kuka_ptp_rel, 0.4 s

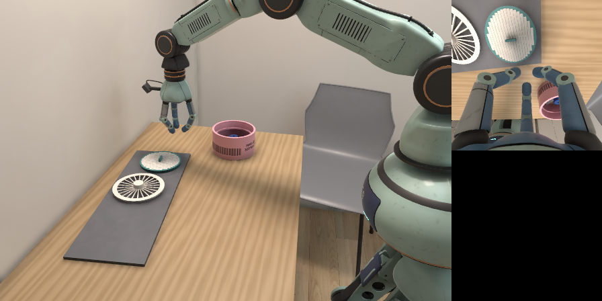R joints 18 58 58 2 59 104, 620 -209 120, 0 0 -100, -54 -84 0, 24, tips 0 -20 147, 18 10 147, -17 10 146. Torso joints 308. Base. Camera 283 810 598, 16 -87 -46, -98 -19 1

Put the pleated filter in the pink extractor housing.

PTP_REL {A1 -3.58, A2 11.87, A3 -18.17, A4 -0.57, A5 6.13, A6 -1.89}
GRIP(25.5)
